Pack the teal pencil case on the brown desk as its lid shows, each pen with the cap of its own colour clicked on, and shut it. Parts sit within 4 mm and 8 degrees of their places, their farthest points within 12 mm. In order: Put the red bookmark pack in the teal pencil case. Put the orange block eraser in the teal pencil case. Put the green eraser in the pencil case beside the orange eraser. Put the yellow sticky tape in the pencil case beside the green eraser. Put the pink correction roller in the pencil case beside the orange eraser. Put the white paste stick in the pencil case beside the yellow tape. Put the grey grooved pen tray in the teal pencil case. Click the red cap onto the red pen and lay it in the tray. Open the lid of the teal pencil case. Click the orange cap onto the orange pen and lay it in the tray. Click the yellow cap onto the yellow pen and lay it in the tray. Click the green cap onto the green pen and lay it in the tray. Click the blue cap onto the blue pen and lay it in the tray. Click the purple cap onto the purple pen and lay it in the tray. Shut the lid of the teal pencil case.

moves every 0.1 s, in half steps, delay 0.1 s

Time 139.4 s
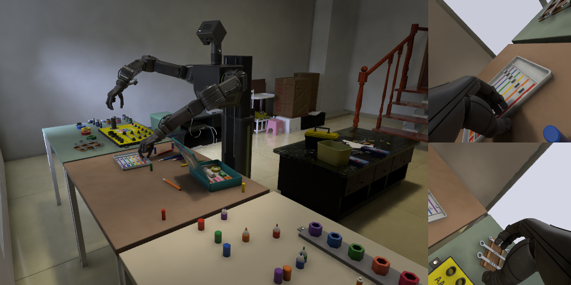C518 R368578634500600500432500426044t513511604i520567605m505568605r491534555l482533550e395525727 L416628580481598490584521549013t513474605i520448605m505448606r491466555l482467550e500552560

hold
hold
Lt500497500i500503500m500503500
Lt500495500i500505500m500506500
Li500505500
Lt500495500i500505500m500506500
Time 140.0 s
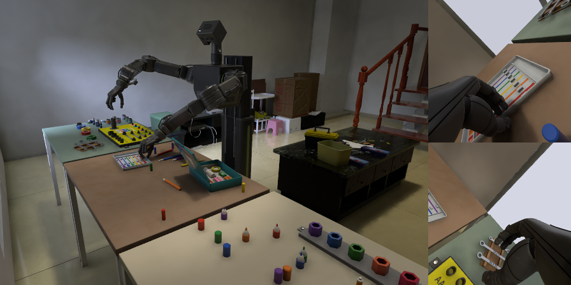C518 R368578634500600500432500426044t513511604i520567605m505568605r491534555l482533550e395525727 L417628580482598490584521549006t513470604i520451605m505452606r491466555l482467550e500553560

Lt500496500i500505500m500506500
Lt500496500i500506500
Lt500492497i499504498m500504497
Lt502477488i497511494m499511492r500500498l501500498
Lt505465478i496517490m498517488
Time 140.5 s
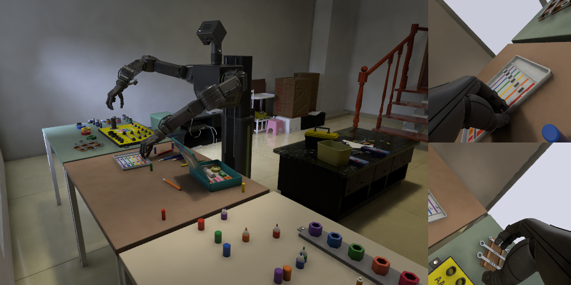C518 R368578634500600500432500426044t513511604i520567605m505568605r491534555l482533550e395525727 L417629580482598490584521549000t513466604i520456605m505456605r491466555l482467550e500553560

Lt506464475i496519489m498518487r500500498
L501494502t506465476i496519489m498519487r500500498l501500498
L501480502t506466477r500500498
L501460502i496520489r500500498l500500498
L502436499498500501500r500500498l500500498
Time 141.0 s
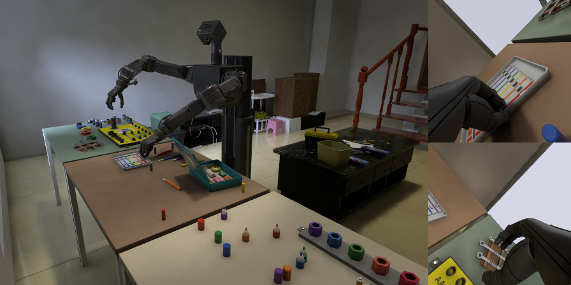C518 R368578634500600500432500426044t513511604i520567605m505568605r491534555l482533550e395525727 L416627581482598490584521549000t513464603i520455605m505456605r492466552l483467547e500552560

L502418499497500505500e515456490
L508420503492500515500r500500498l500500498e516466491
L515434508487500525500
L520464511485500529500
L522488513485500529500r500499498l500499499
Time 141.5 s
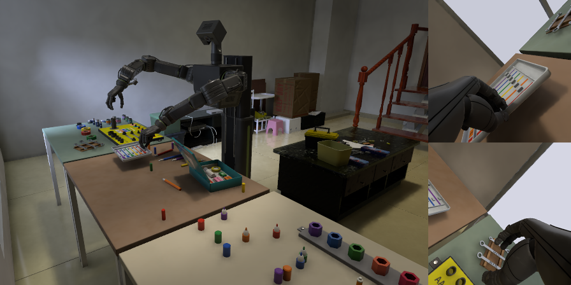C518 R368578634500600500432500426044t513511604i520567605m505568605r491534555l482533550e395525727 L417614581474595485582530548000t513464603i520455605m505456605r492466549l482467544e504546558

L516500510
L511504506494500511500
hold
hold
hold
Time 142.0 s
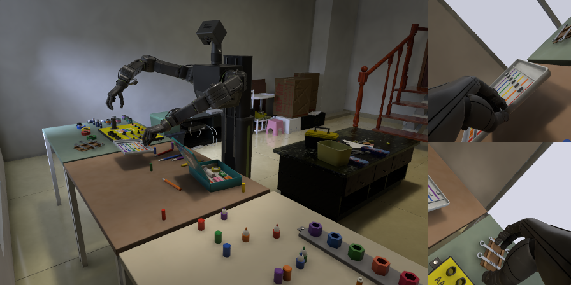C518 R368578634500600500432500426044t513511604i520567605m505568605r491534555l482533550e395525727 L419614582464591480579541546000t513464603i520455605m505456605r492465547l482466543e506550557

hold
L502488499502508499500
L500478497503518495500
L494468490507532483500
Re499502496 L487464479509544471500e518418493
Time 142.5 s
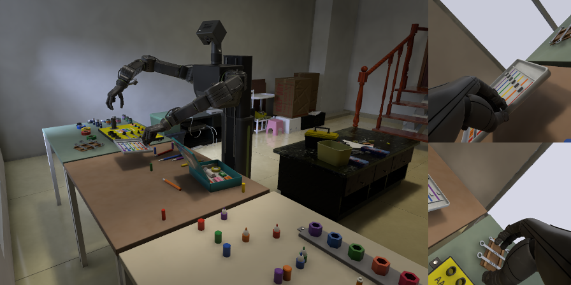C518 R368578634500600500432500426044t513511604i520567605m505568605r491534555l482533550e395525727 L419612582466592483583538540000t514464603i520455605m505456605r492465547l482466543e508547556

L477470467512554458500
L468476456512560453500e469380522
L464482455510554462500e457400529
L466488461507546478500e455428531
L473496468504538489500e452446533
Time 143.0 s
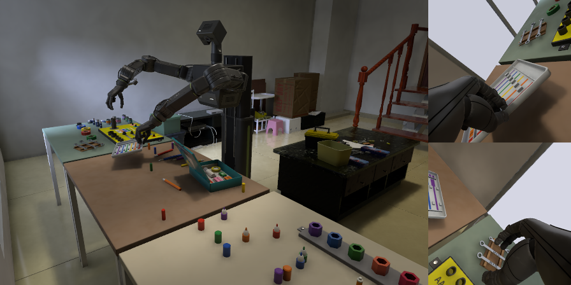C518 R368578634500600500432500426044t513511604i520567605m505568605r491534555l482533550e395525727 L414609575489599498599511509000t514464603i520455605m505456605r492465547l482466543e504528559

L478504471502534496500t504467478r500499499l500499499e442452540
L474504470499528498500e462492520
L470508465498532504500e503568485
L468522459500544516500
L471538451505556525500
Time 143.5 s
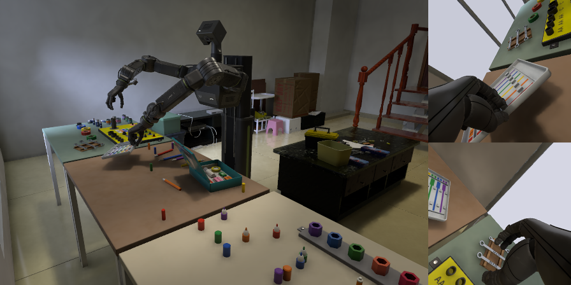C518 R368578635500600500432500426044t513511604i520567605m505568605r491534555l482533550e395525727 L408610569490599500598510486000t513464603i520455605m505456605r492465547l481465542e500532560

L480552443510564533500
L488562447513564536500
L498568464513554531500
L503566485510538523500
L505560496506522513500
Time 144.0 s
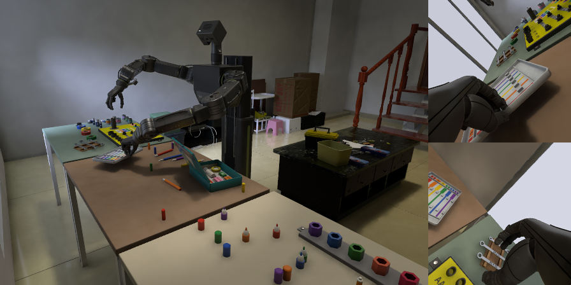C518 R368578634500600500432500426044t513511604i520567605m505568605r491534555l482533550e395525727 L404622561475596515583529452000t513464603i520455605m505456605r492465547l481465542e501566562

L504550502
L504534502500504503500
hold
hold
L503500503
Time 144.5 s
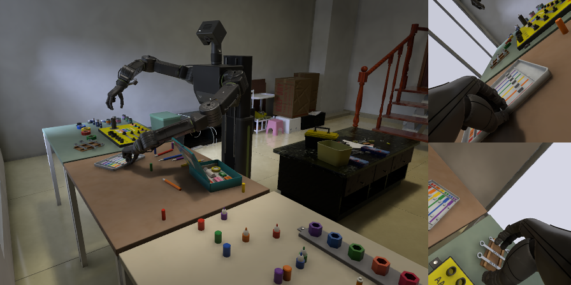C518 R368578634500600500432500426044t513511604i520567605m505568605r491534555l482533550e395525727 L404628561473595517580532449000t513464603i520455605m505456605r492465547l481465542e499571566

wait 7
Lt502482491i497511495m499511494
Lt500501500i500501500m500501500
Li500499500m500499500
Lt500501500i501498500m500498500
Lt500501499i500498499m500498499
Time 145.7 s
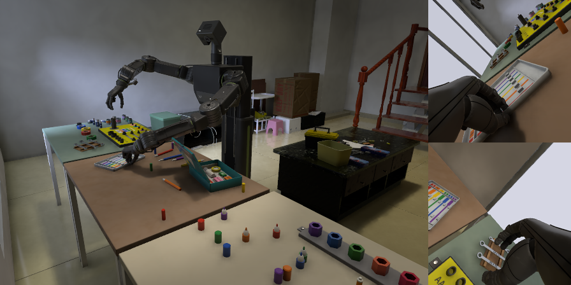C518 R368578634500600500432500426044t513511604i520567605m505568605r491534555l482533550e395525727 L404629561473595516580532448001t513467604i520453606m505454606r492465547l481465542e499571566

Li500498499m500498499
Lt500506500i500495500m500494500r500500501l500501503
Lt500506501r500501505
Lr500501504l501501505
Lm500499500r500502504l501501503
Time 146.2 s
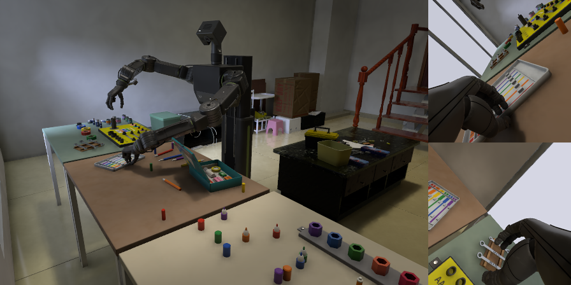C518 R368578634500600500432500426044t513511604i520567605m505568605r491534555l482533550e395525727 L404628561473595516580532448011t513471603i520448605m505448605r492466550l482466546e499571566

Lt499503501r500501504l500500501
Lt499504502r500500504l500500501
Ll500500501
Lt499505502
Lt499505501l500500501
Lt499506501l500500501
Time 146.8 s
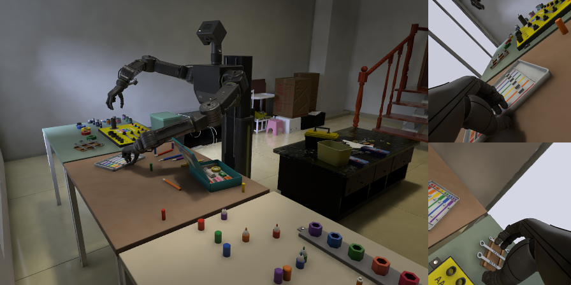C518 R368578634500600500432500426044t513511604i520567605m505568605r491534555l482533550e395525727 L404628561473595516580532448011t513471604i520448605m505448605r492466555l482467549e499571566

Ll500500501
L503492500
L503476500t499507501l501500501
L503458500499496498500e511470482
L503444500497488497500t500501500
L502440506495472491500t501497499
L500444516491454481500
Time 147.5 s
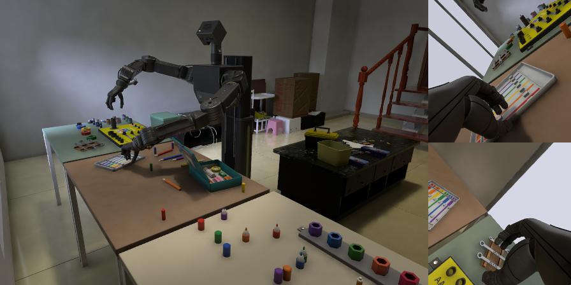C518 R368578634500600500432500426044t513511604i520567605m505568605r491534555l482533550e395525727 L404622561473595515582531451017t512477605i520448605m505448605r492466555l482467550e502565562

L497454527491440471500
Re499500496 L496464538491432465500e452330502
L495474546494428463500t500499500
L498482547496422461500e379298586
L504490541498422467500e388342599
